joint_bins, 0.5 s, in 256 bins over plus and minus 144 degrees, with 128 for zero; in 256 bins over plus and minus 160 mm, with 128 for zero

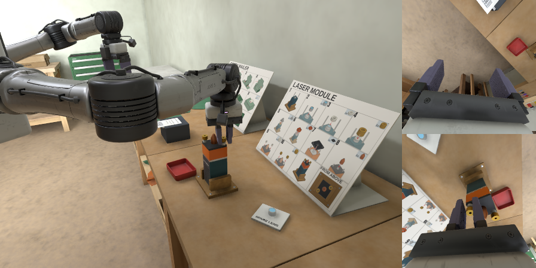R joints 84 85 -87 96 89 -86 -32, 429 -570 179, 0 0 -100, -69 72 0, 17. L joints 103 6 -85 94 103 -96 89, 441 -80 330, 0 0 -100, 0 -100 0, 94. Torso joints 361. Base. Camera -128 -963 495, 69 60 -40, 63 -77 -6

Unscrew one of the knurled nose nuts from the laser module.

127 127 130 126 128 128 94 29 128 128 128 128 128 128 128 255 128 128 128 128
